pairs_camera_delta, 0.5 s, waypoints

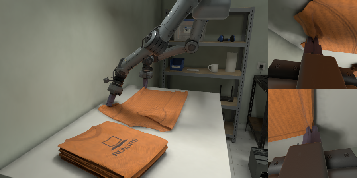R 89 -20 1695, -6 96 28, -94 -14 30, 3. L -151 93 1303, -37 93 3, 51 23 -83, 3. Base. Camera 459, 1 -97 -26

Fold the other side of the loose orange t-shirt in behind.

R: position x=+0 y=+0 z=+0 rotation rx=+0.0 ry=+0.0 rz=-0.1 grip=-2 | L: position x=+0 y=-1 z=+2 rotation rx=+0.0 ry=-0.3 rz=-0.1 grip=+15 | base forward=+0 left=+0 turn_left=+0.0
